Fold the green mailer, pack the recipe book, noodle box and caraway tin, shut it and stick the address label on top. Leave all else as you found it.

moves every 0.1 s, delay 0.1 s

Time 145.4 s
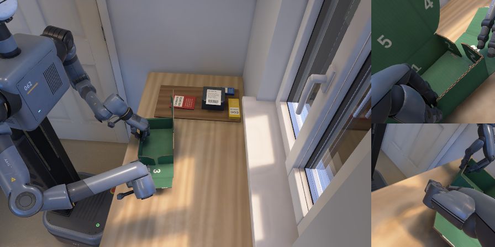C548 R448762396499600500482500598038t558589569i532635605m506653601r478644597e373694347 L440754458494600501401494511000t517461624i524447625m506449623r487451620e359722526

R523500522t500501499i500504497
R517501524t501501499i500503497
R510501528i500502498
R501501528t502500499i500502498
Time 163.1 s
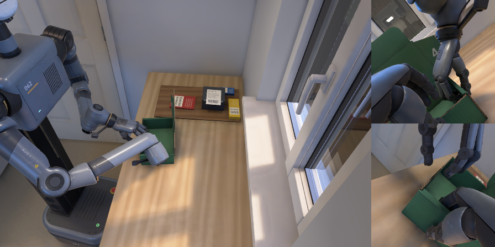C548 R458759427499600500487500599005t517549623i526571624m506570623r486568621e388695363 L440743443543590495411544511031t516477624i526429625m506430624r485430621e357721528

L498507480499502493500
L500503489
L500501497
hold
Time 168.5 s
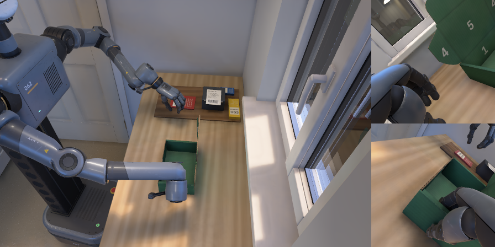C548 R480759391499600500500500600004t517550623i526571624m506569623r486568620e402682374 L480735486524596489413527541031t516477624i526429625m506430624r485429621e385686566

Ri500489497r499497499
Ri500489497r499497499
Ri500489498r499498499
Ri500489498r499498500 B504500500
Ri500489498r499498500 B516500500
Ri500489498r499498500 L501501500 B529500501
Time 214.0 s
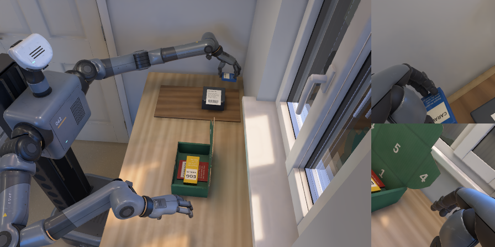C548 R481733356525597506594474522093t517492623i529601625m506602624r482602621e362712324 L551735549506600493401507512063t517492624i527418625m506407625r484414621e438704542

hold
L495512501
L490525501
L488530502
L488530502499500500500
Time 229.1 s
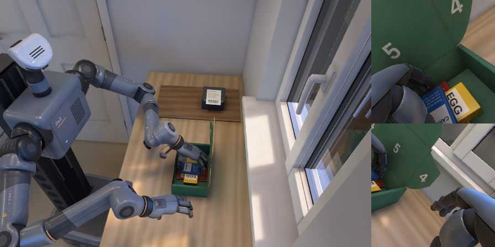C548 R481733356525597506594474522093t517492623i529601625m506602624r482602621e362712324 L498755416503600493401503513089t517506623i528400624m506400625r483400621e442728507

hold
Rt500497499i500504499m500503500r500504500 L500480500t500503500i500497500m500497500r500497500
Rt500496498i501505498m500505500r500505500 L499461500t500507499i501494499m500493500r499494500
Rt500496499 L495453503500501498500
L490455506501503495500r500496500
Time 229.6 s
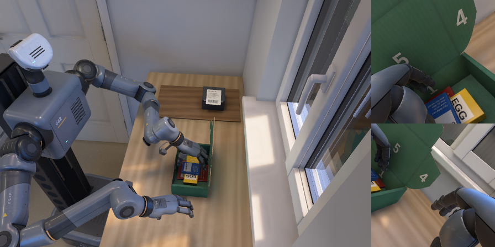C548 R481733356525597506594474522096t517490623i529604624m506605625r482605621e362712324 L498747416503600492401504513096t516509623i529396624m506397625r482397621e444726506

L483460513501506491500e502490518
L476466519500508488500e498493529
L471470522500509486500
L471472521500509485500
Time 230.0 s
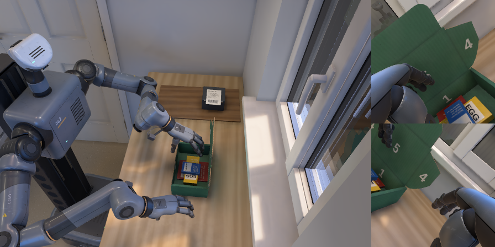C548 R481733356525597506594474522096t517487622i529606623m506607624r482607621e362712324 L492729421515599492403516521096t516513622i529394623m506393625r482393621e445722513

L477479516500507488500
L485487510500505493500
R500500500 L493494505
hold
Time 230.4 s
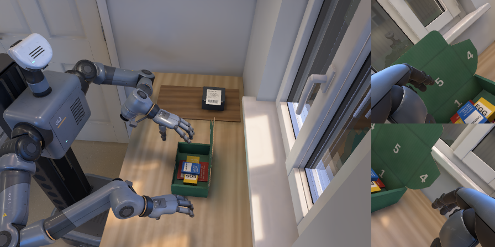C548 R481732357525597506594474522096t517487622i529606623m506607624r482607621e362712324 L482720429532594489411534530096t516513622i529394623m506393625r482393621e441721524

L500500500501500500500
hold
Rt512508502i501506498m500508499r499508497
Rt513513503i501510496m500511497r499511496
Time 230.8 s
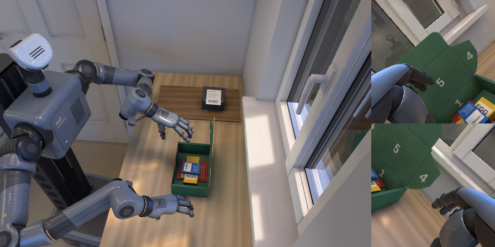C548 R481732357525597506594474522096t517487622i529606623m506607624r482607621e362712324 L482719429532594490411534531096t516513622i529394623m506393625r482393621e441721525

Rt514526504i501506498m500511497r499511496
Rt513525502i500504498m500511496r499511495
Rt512528498i500504497m500511495r499510494
Rt511527495m500511495r499510494
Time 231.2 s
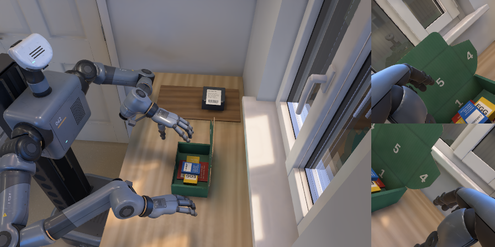C548 R481732357525597506594474522091t533509626i530614620m506620621r481620616e362712324 L482719429532594490411534531096t516513622i529394623m506393625r482393621e442721524

Rt509527492i501505497m500511494r499510493
Rt507526490i501509495m500510494r499510493
Rt505525488i501509495m500510494r499509492
Rt503523485i501507495r499509492
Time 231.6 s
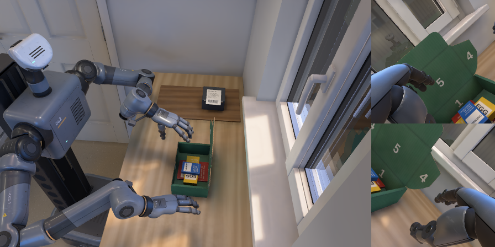C548 R481732357525597506594474522068t546542619i531621616m506634614r479633608e362712324 L482719429532594490411534531096t516513622i529394623m506393625r482393621e442721524

Rt500522484i500504497m500505497r499508492
Rt498520483i500504497m500504498
Rt496517482i500504497m500504498
Rt496512485i500504497m500504498 Lt512495502i501492497m500491499r499491496
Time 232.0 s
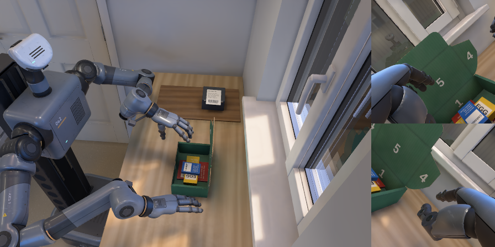C548 R481732357525597506594474522046t548573598i531628612m506643609r478643598e362712324 L482719429532594490411534531096t516513622i529394623m506393625r482393621e442721524

Rt498507489i500504496m500504497 Lt514490502i501495498m500488497r499488495
Rt500503494m500504497 Lt515478503i501495497m500488496r499488495
Rt502502497i500504497m500504497 Lt515473502i501495497m500488495r499489494
Rt502501498 Lt513470499m500488495r499489493
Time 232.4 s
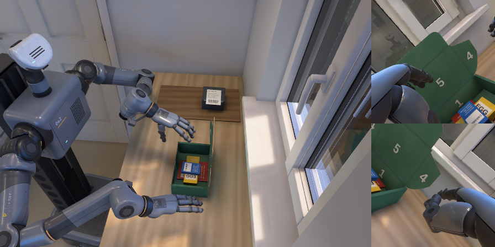C548 R481732357525597506594474522040t545582585i532630610m506647606r478644598e362712324 L482719429532594490411534531096t530502624i530388621m506382622r481382617e442721524

Rt503501498m500503497 Lt511470495m500488495r499489493
Ri500504497m500503497 Lt509470492m500488494r499489492
Rt503501498i500504496 Lt507472489i501495498m500489493r499490492
Lt504473486m500490493r499490491
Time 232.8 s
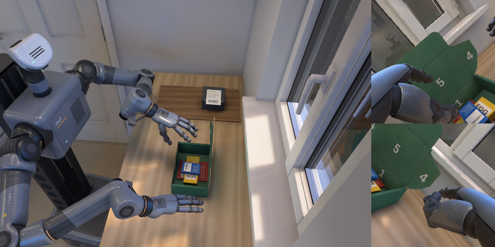C548 R481732357525597506594474522043t548583582i532633607m506651603r478644598e362712324 L482719429532594490411534531071t545466621i530388621m506367616r479368608e442721524

Rt502501498i500503496 Lt502475484i501495498m500492495r499492493
Rt502501498i500504496 Lt499477482i501495497m500495497r499495495
Rt502501498i501505495 Lt497480481i501495497m500496497r500497497
Rt502501498i501505494 Lt496484482m500496497
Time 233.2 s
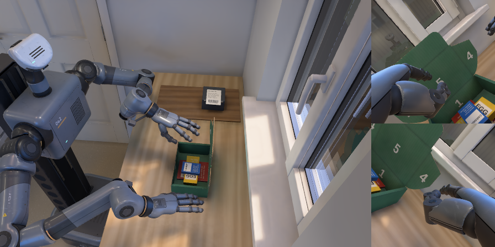C548 R481732357525597506594474522044t551584580i533638602m506653602r478644598e362712324 L482719429532594490411534531048t550434603i530383618m506356609r478357599e442721524

Rt502501498 Lt497490486i501495497
Rt502501498i500502497 Lt499495492i501495497m500497498e495516492
Rt502501498i500501499 Lt501498496i501495497m500497498e490530483
Rt502501498 L500500499t502499498i501495497m500497498e488534478
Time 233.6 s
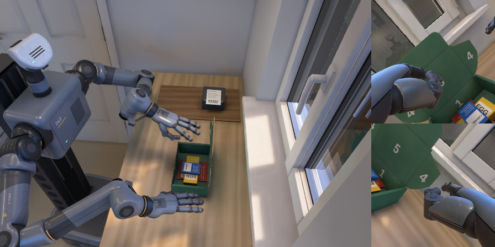C548 R481732357525597506594474522045t554586577i533643596m506653602r478644598e362712324 L482719429532594489411534531036t546418585i531378616m506352605r478356597e441724523

Rt502501498 L500499499500500499500t503499498i501496497m500497497e486533475
Rt501501497 Lt503499498i501496497m500498498e484531474
Rt501501497 Lt502499498i501496497e482528472
Rt501501497 Lt502499497i501496496m500499499e481526471
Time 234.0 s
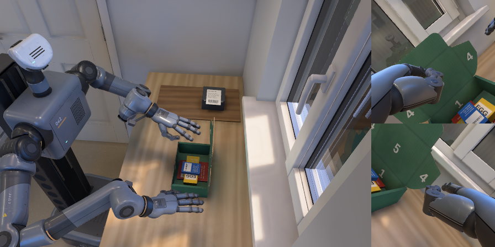C548 R481733357525597506594474522044t556587575i533643596m506653602r478644598e362712324 L482719429532594489411534531039t549417582i531374613m506348602r478356597e434738513

Rt501501497 L499500499t502499498i501496497e483520474
Rt501501497 Lt502499498i501496497e491510485
Rt501501497 Lt502499498
Rt502501498 Lt502499497i500496496
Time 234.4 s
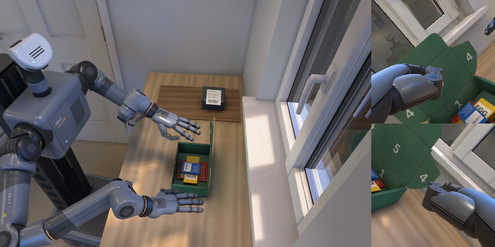C548 R481733356525597506594474522042t557589570i533643596m506653602r478644598e362712324 L482719429532594489411534531040t552416579i532369609m506347601r478356597e428746502

Rt503502498 Li500496496
Lt502499497
Rt503501499e501506502
Re503517506 Lt502499497i501496496
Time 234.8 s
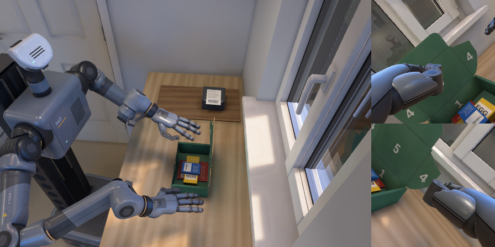C548 R481732357525597506594474522041t560590568i533643596m506653602r478644598e362713324 L482719429532594489411534531040t554414576i532368608m506347601r478356597e428746503

Rt499500500e505525510 Lt502499497
Re506527512 Lt502499497
Re506526513 Lt501498497i501496496
Rt501500500 Lt501498497
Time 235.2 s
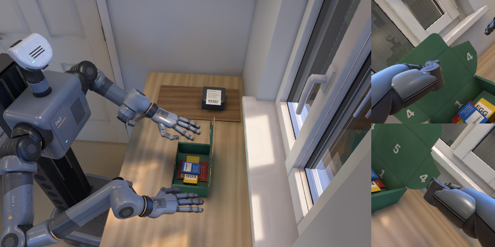C548 R481732357525597506594474522040t560591568i533643596m506653602r478644598e363722327 L482719429532594489411534531039t556413573i532368608m506347601r478356597e428746503

Rt502500500 Lt501498497
Rt503500500 Lt501498497i501496496
hold
Rt499500500
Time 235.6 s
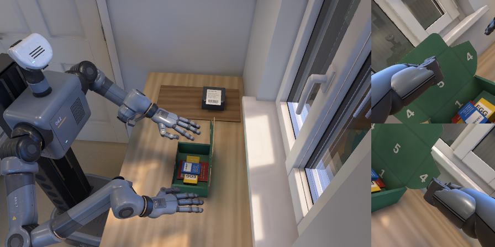C548 R481732357525597506594474522040t561591568i533643596m506653602r478644598e364725329 L482719429532594489411534531037t558411569i532367607m506347601r478356597e428746503

Rt497500500 Lt501500499i500496496
R500496500t498500500e501499501 L500496501t502500500e500497500
R500488500e501491502 L500488501t503499500i500496496e500489500
R500480500t502500500e500482501 L500480500i500496496e500481499
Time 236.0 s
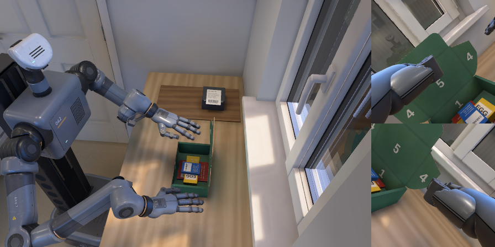C548 R481732356525597506594474522040t560591568i533643596m506653602r478644598e365725329 L482719429532594489411534531037t559410567i532364605m506347601r478356597e428746503

R499476500e500477500 L499476500t499500500i500496496e501477499
R499475501t499500500e501477499 L499475500i500496496e502477499
R500477501e501479500 L500477500i500496496e501479499
R500484500e499482501 L501483500t501500500i500497496e498482501
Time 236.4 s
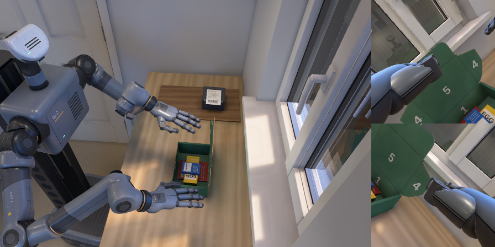C548 R481720357525597506594474522040t561591568i533643596m506653602r478644598e365714329 L482707429532594489411534531039t559409568i533360600m506347601r478356597e428734502

R500492500t501500500e498488501 L500492500i500497496e497489503
R500498500t502500500 Lt503500501i500496496
Rt503500500
Lt499500500i500497496
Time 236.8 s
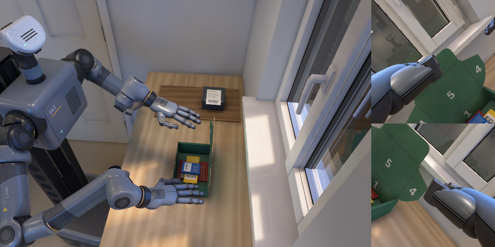C548 R481717357525597506594474522040t561591568i533643596m506653602r478644598e365711330 L482704429532594489411534531040t561409568i533358598m506347601r478356597e428731503

Rt499500500 Lt497500499i500501500
Rt497500500 Lt498500499
Rt498500500 B494500500
Lt502500500 B483500500
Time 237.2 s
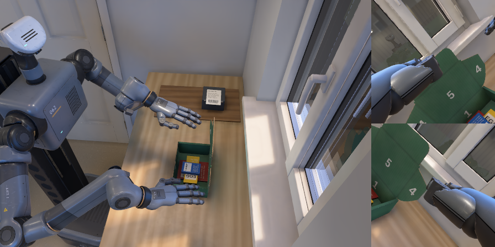C548 R481717357525597506594474522040t561591568i533643596m506653602r478644598e365711330 L482704429532594489411534531040t559409568i533357596m506347601r478356597e428731503

Rt502500500 B475500500
Rt503500500 Lt499500500 B478500500
hold
Rt498500500
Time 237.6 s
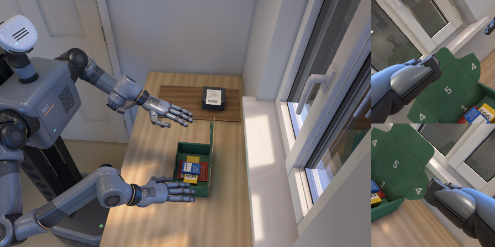C548 R472717359525597506594474522040t562591568i533643596m506653602r478644598e357711332 L473704432532594489411534531040t561409568i533358596m506347601r478356597e419731505

Lt501500500
hold
Rt500499500 L497498501t503500501
Rt502500500
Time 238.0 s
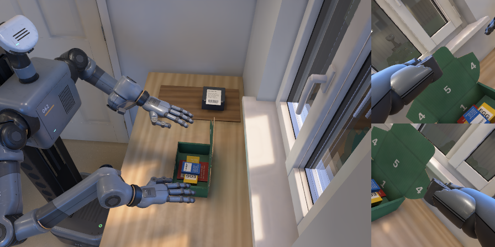C548 R474718358525597506594475522040t560591568i533643596m506653602r478644598e356711332 L475705431532594490411533531040t560409568i533358596m506347601r478356597e419731505

Lt499500500
Rt499500500 Lt497500499
Rt498500499 Lt498500499
hold
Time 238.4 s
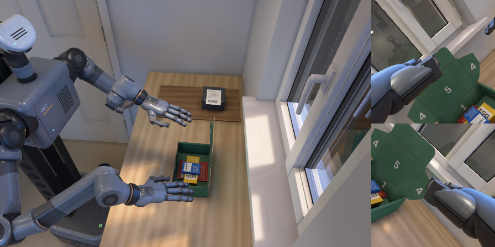C548 R473717359525597506594474522040t561591568i533643596m506653602r478644598e356711332 L474704431532594489411534531040t560409568i533358596m506347601r478356597e419731505

R497502506t501500500 L501500499499500498500t502500500
R493515522500499498500 L509502495497500493500
R489527538501499497500t503500501 L517505492496500488500t499500500
R487530544501499497500 L520506491495500486500
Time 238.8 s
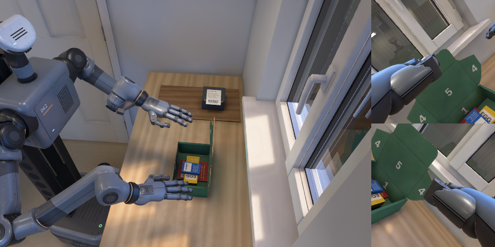C548 R471720363526596506594473523040t560591568i533643596m506653602r478644598e355713333 L476705430536592488413538530040t561409567i533358596m506347601r478356597e419732506

R486529544501499497500t499500500 L520506491495500486500
R486530543501499497500t497500499 L523506491495500487500t501500500
R487530543501499496500t498500500 L526505491496500489500
R487531544501499496500 L528505493497500492500t503500501
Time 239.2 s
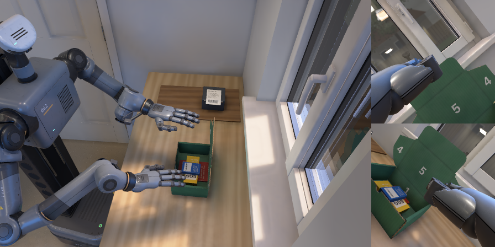C548 R465735384531595508592468523040t560591568i533643596m506653602r478644598e349727342 L487707425556581481424559526040t560409567i533358596m506347601r478356597e416734510

R488532543501498497500t502500500 L529503495498500495500e507494500
R489533541501498497500t503500500 L529502497t499500500
R493533534 L527501498t497500499
R499528520t498500500 L521502498t498500499
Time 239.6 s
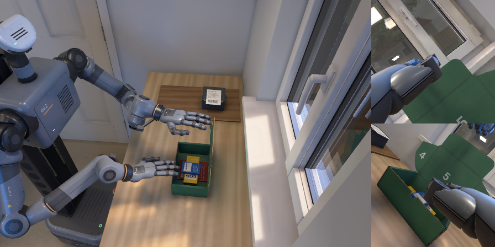C548 R461748401535593509590463524040t561591568i533643596m506653602r478644598e345735350 L499708423561577480427564525040t562409568i533358596m506347601r478356597e418732510

R504520506500500499500 L513501498
R503511500t498500500 L505500499t502500500
L501499500
Rt502500500 Lt499501500
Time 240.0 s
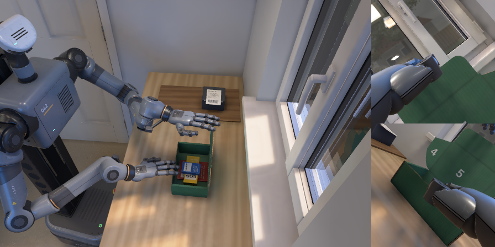C548 R462757406536593509589462524040t560591568i533643596m506653602r478644598e344739356 L505709422561577480427564525040t560409567i533358596m506347601r478356597e420730508

R500499500t503500500
hold
Rt498500500
Lt502499500
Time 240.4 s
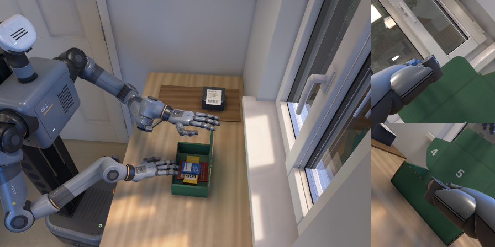C548 R462757406536593510589462524040t563591568i533643596m506653602r478644598e344739356 L505709422561577479427564524041t559410567i533358596m506347601r478356597e420730508

R500499500 Lt503499501
Rt500499500
Rt502500500 Lt499500500
hold
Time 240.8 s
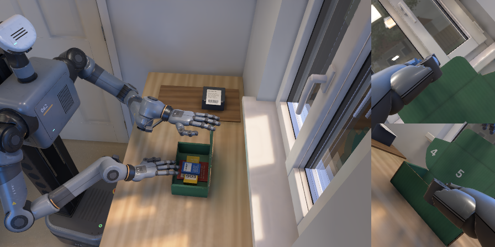C548 R462757406536593510589462524040t560591568i533643596m506653602r478644598e344739356 L505709422561577479427564524040t562409568i533358596m506347601r478356597e420730508

Rt499500500
R500505500 L500505500
R499511499 L500511500t501500500
R499510500t501500500 L501511500
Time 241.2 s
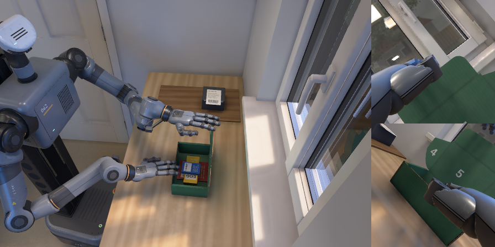C548 R462757406536593509589462524040t560591568i533643596m506653602r478644598e344739356 L505709422561577479427564524040t560409568i533358596m506347601r478356597e420730508

R500505500t502500500 Lt499500500
R500501500t503500500
hold
Rt499500500 Lt501500500
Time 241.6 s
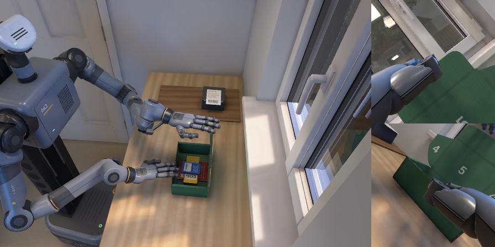C548 R462760405536593510589462524040t561591568i533643596m506653602r478644598e343740357 L505712422561577480427564524040t559409568i533358596m506347601r478356597e419731509

Rt497500500
Rt498500500 L500500500t503500500
L500502500
Rt502500500 L500505501t499500500
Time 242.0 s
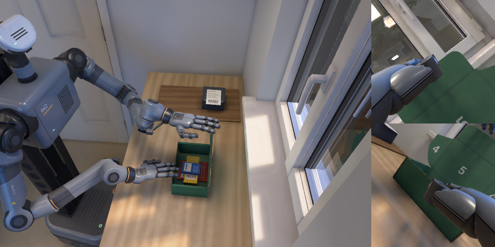C548 R462760405536593510589462524040t560591568i533643596m506653602r478644598e342740357 L505712422561577479427564524040t561409568i533358596m506347601r478356597e419731509

L499505500t497500500
Rt499500500 L499505500t498500500
Rt498500499 L500505500
L500505500t502500500
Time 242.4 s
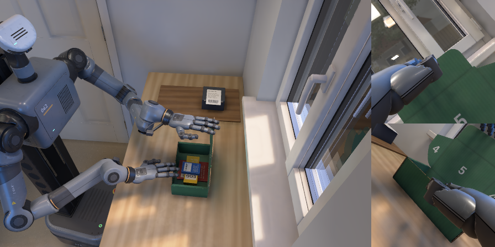C548 R462760405536593509589462524040t561591568i533643596m506653602r478644598e343740357 L505714423561577479427564524040t559409568i533358596m506347601r478356597e418732509

Rt501500500 L500505500t503500500
L500506500i500501502
Rt503500501 L500506500t499500500i500503505
L500499500t497500500i500503505
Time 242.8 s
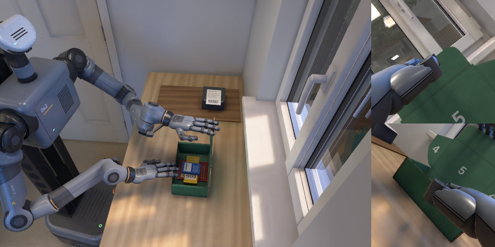C548 R462760405536593509589462524040t561591568i533643596m506653602r478644598e343740357 L505716423561576479428565524041t562409568i534356594m506347601r478355596e417733509

Rt499500500 Lt498500500i499505507r500503503
Rt497500499 Li500503503r500503503
Rt498500500 Lt502500500i500498496r500501501
Li500497495
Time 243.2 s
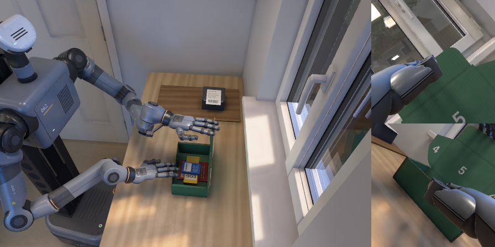C548 R462760405536593509589462524040t561591568i533643596m506653602r478644598e343740357 L505715423561576479428565524040t560409568i533357597m506347601r478357598e417733509

Rt502500500 Lt499500500r500499499
R500501500t503500500 L498501500i500500501r500499499
R499506500t502500500 L490502501i500502503
R498510500t498500500 L482503502t500501500i500503504r500501501
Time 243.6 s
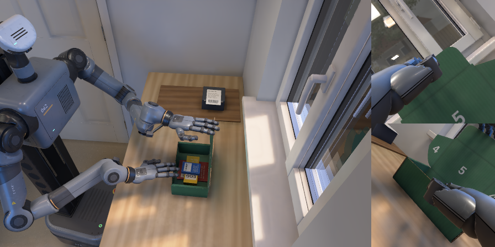C548 R462760405536593510589462524040t562591568i533643596m506653602r478644598e342740357 L505716423561576479428564524042t560409568i534354592m506347601r478355596e417733509

R497511501 L479503502500500501500t502500500i500503503r500502503
R497512501i500497503 L479506502i499504504r500504505
Rt500499500 L480511502500500498500t499500500i499505506r501505506
Rt502500500i499494507m500498502 L481516501499501496500i499505507r501506507
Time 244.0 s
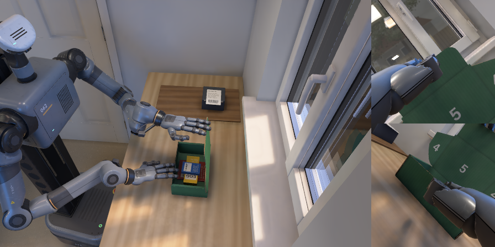C548 R461763406538592510589461524042t560591568i534646592m506654600r478645596e340741358 L496717424561576479428565524041t561409568i533356595m506347601r478354595e413736511

R500507500i499493508m500497504r500498502 L483521501498500496500t499500500i499504505
Rt499500500i499493508m500496505r500497503 L486525501499500497500i499505506r501505505e481509511
Ri499494507m500497505r500496504 L489528500499500498500t502500500i500499499r500504504e483507511
Rt499500500m500495506r500496505 L494532500499500499500t503500501i500496496m500502502r500504504
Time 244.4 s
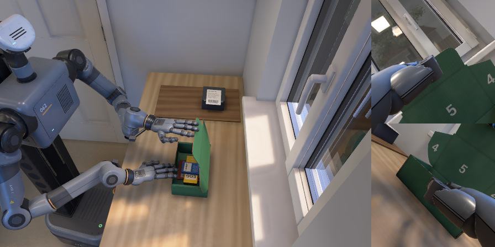C548 R461763406539592510588460524041t560591568i533642597m506655599r478644596e340741359 L486722424569568477436573522041t560409568i533358597m506346600r478353594e402741517

Ri500497504m500494507 L499536500500500500500t502500500i500497495m500504504r501508509
Rt502500500i500498502 L503538500500499502500t499500500i500497496m500508510r501508510
Rt503500500i500500501m500495505 L506538499500499503500t497500499i500497495m500508509
Ri500501499m500496504r500498503 L505527500500500505500t498500499i500497495m500506507r501508509
